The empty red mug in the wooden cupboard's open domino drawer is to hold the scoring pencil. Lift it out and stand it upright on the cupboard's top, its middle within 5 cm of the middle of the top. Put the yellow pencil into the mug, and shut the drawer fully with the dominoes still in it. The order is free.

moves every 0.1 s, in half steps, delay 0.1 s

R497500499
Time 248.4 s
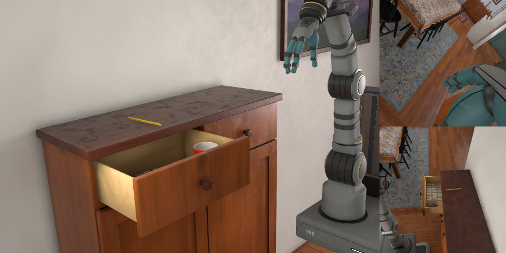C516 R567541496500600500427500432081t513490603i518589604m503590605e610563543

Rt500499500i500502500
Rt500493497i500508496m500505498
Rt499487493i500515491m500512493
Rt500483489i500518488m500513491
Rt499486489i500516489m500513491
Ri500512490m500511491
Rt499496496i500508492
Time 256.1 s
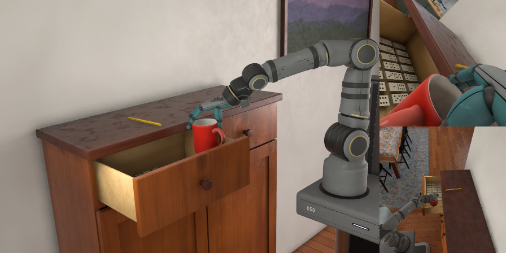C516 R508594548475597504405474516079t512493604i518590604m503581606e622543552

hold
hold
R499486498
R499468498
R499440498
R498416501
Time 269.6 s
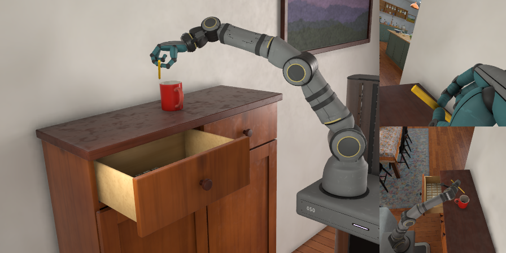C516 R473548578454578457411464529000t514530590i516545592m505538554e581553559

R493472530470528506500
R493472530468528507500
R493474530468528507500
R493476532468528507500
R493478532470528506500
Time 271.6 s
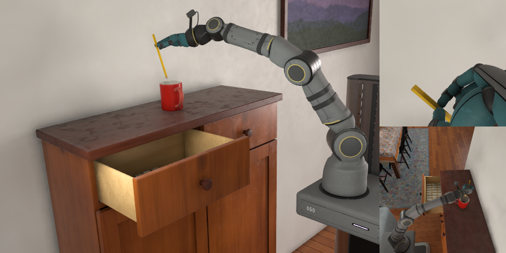C516 R470535604411527463464510593000t514530590i516545592m505538554e582552556

R500536500503500492500e501498488
R500558500505500488500
R501570497505500487500
R502576499506500484500
R502576499506500484500
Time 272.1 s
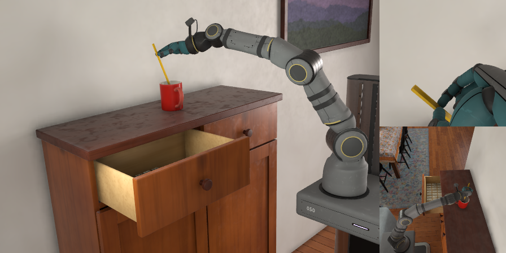C516 R470545605413533464465510593000t514530589i516545592m505538554e583551554

R502570499505500487500
R504558500504500489500
R507544501
R508532503t501503499
R507518501501500497500t500501500i500499500
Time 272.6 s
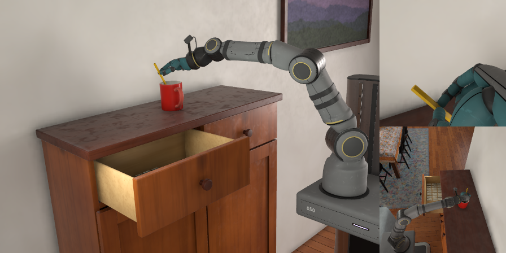C516 R471560605416542465466510593000t514530589i516545592m505538554e585550553

Rt500499500i500501500
Rt500499500i500502500
Rt500498500i500502500
Rt500496500i500504500m500500501
Rt499491501i498510499m500499504
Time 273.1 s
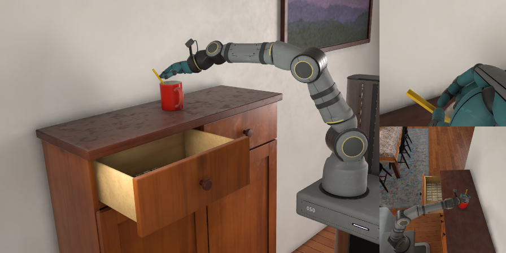C516 R473562605417543465466510593001t515529590i516546593m505538554e586550553

Rt500494500i499509499m500499506
Rt500498500m500499506
R500500500m500500504
R508492503t499495501i499506500
R522482509i499505500m500500501
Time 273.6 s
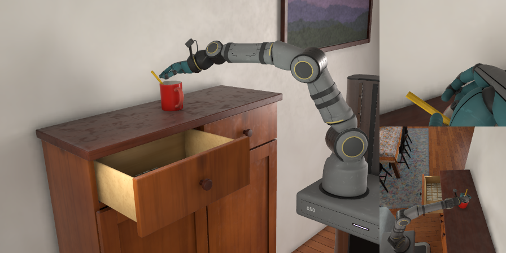C516 R473562605417543465466510593011t514523590i515556592m505536561e586550553

R543468506t499495500i499505500m500500501
R560460495504502498500t499494500i499505500
R559472462507502496500i500505500
R544498421510504493500t500493501i500505501
R526520394512506492500t499496500i500504500
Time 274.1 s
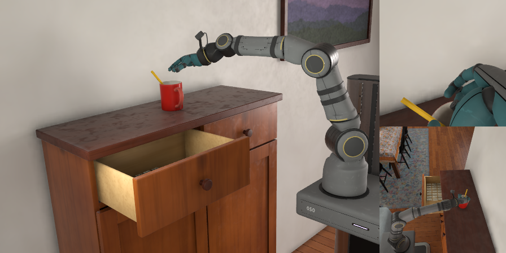C516 R482556604417545467467509594024t513514591i513564592m505537562e595546551

R515528386512506492500t500492505i499508505
R511530386512504492500t500498500i499503500
R512530383514504491500t500494505i500506505
R514530378514506493500
R516530377514506493500t500492509i500509510
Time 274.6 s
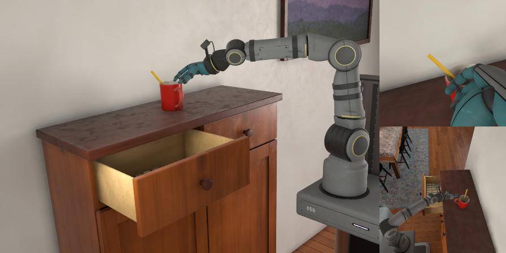C516 R487563579419553474471502596035t513507594i513572595m505537562e611543551

R516528377514506493500t500497504i500503504
R516530377514506493500t500495505i500503505
R515532375514506491500i500502502
R515534375512506492500t500495503i500504502
R515534375512506492500
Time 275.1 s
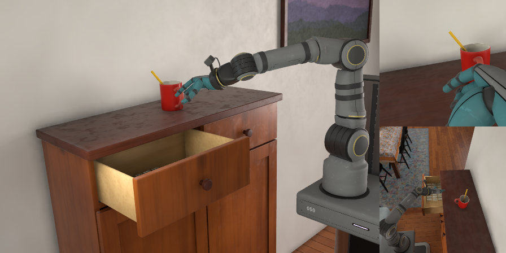C516 R491570550421560485476493597048t513498603i512582605m505537562e612543549

R515532375514506491500t500497501i500502500
R515532375514506491500t500497500i500502500
R513534376514506491500
R514534378514506491500t500498499i500502499
R516534377514506491500
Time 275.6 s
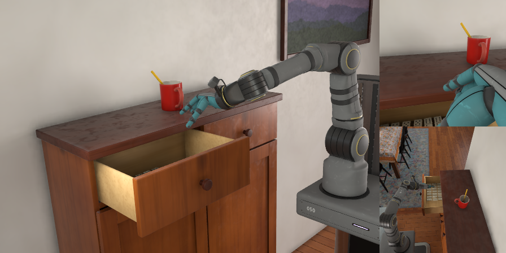C516 R495578522425566495480484597055t513493604i512584605m505537562e603544539

R516534377512506492500t500498499i500504499
R516534377513506494500
R515538379513506494500t500498500
R515548384513504494500t500498500i500503499
R512566401510504493500
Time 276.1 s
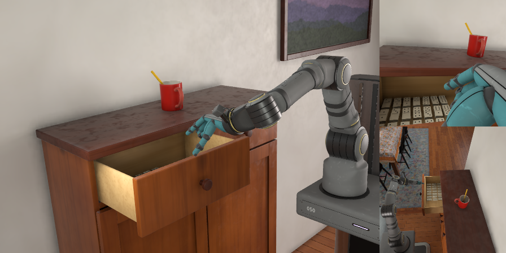C516 R498586493429570506484475595059t513491603i512587604m505537562e591553522

R506590435507502496500
R500608469504502498500
R496612493
R489596510
R475562526
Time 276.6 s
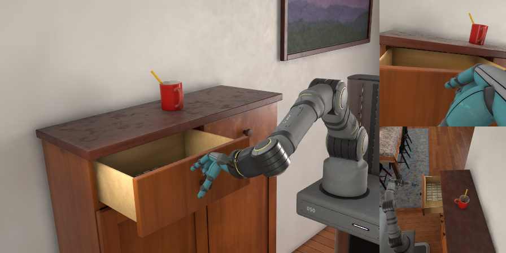C516 R500607479432572512485470594061t513489603i512589604m505537562e585564509

R461530543
R448510557e478496524
R439502566e476494529
R430500574i501503499
R427500578i502503499
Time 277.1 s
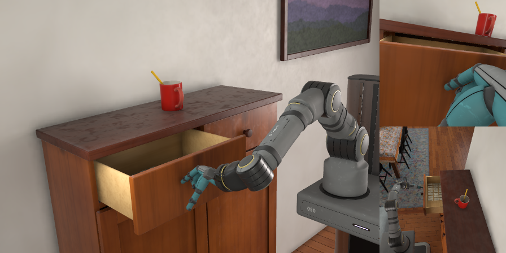C516 R491615488432572512485470594060t513489603i512587605m505537562e581565511

R427498578i502504499
R427498578
R427498578i502505498
R429498577i502505498
R432498575i502506498
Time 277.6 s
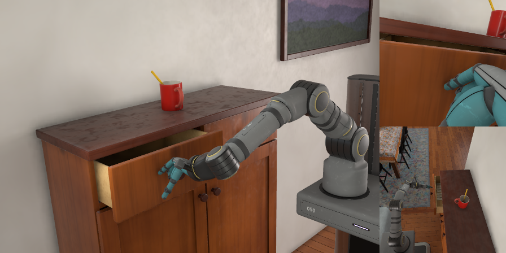C516 R475616505432572512485471594060t513489603i512587605m505537562e575566517

R439498567
R450500553i502508497
R464498540
R473498531
R478498524i500506498
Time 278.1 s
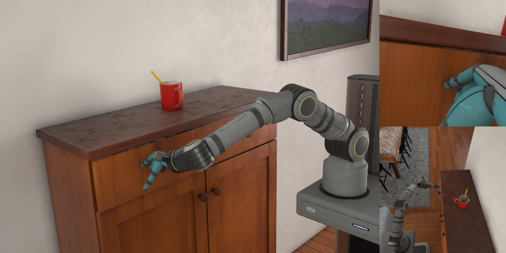C516 R463616519432572512485471594061t513489603i514589604m505537562e569570521

R486498516
hold
Ri502509497
R491504509499498498500i503510496
Ri503511496
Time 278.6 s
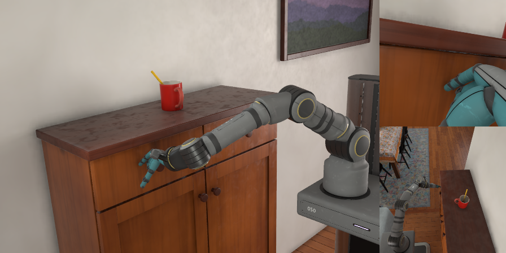C516 R461615521431572513486470594059t513489603i511585605m505537562e568570521

Ri504512496
R495502507i504512495
R505502496i504513495
R519498480i504513495
R541488456e523478493
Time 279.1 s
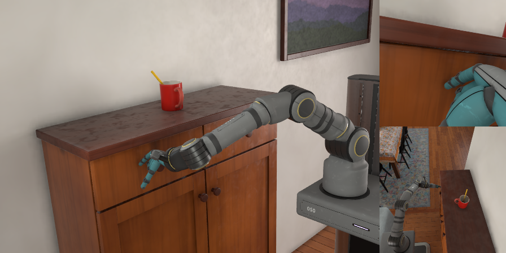C516 R462616520432572512485470594062t513489603i514590603m505537562e568570521

R559476438i501504498e531472491
R564468431i498495502
R557466439i498493503
R543472452i498494502
R529482468
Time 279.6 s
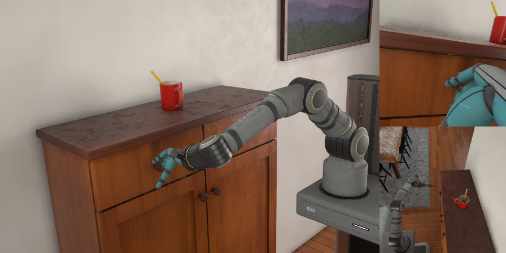C516 R474610507432572511484470594062t513489603i514590603m505537562e575565519

R514492484
hold
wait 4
R499498503
R500498504
hold
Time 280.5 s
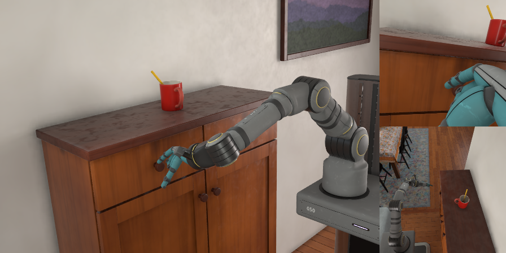C516 R477608504432572511485471594061t513489603i513589604m505537562e577564518

R499500503
hold
hold
hold
hold
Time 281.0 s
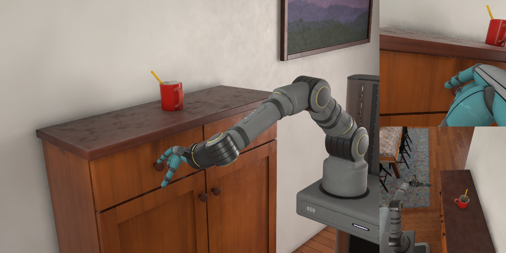C516 R477608504432572512485471594061t513489603i513589604m505537562e577563518

hold
hold
hold
hold
hold
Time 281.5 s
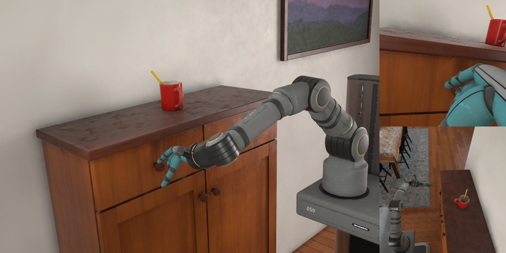C516 R477608504432572512485471594061t513489603i513589604m505537562e577563518

done
